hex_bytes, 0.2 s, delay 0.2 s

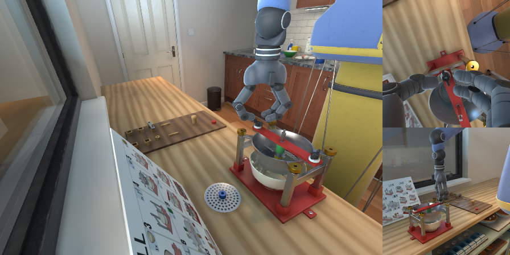R 193 268 503, 0 100 0, 100 0 3, 26, tips 0 -25 158, 15 23 160, -15 24 160. Base. Camera 455, -3 49 87, 100 6 0

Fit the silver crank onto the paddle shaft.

7FD8027EB800800800D42800800800800800800800800800800800800
